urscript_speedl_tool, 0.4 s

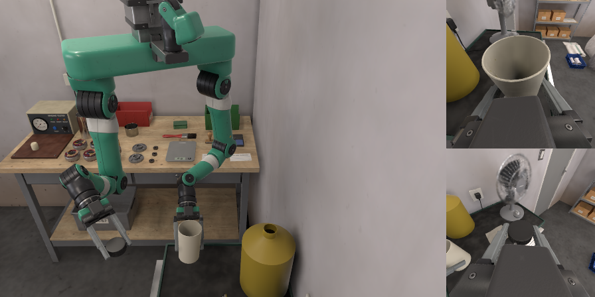R -276 676 557, 60 47 -65, -73 0 -68, 51. L -111 877 731, 10 49 -87, -98 -8 -16, 74. Base. Camera 1002, 0 54 84, 100 -1 0

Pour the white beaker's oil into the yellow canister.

speedl(in_tool([0.000, 0.000, 0.000, 0.00, 0.00, 0.00]), a=5) # right
rq_move(123) # right
speedl(in_tool([-0.118, 0.033, 0.028, -0.06, -0.09, 0.21]), a=5) # left
rq_move(35) # left
set_base([0.000, 0.000, 0.000])
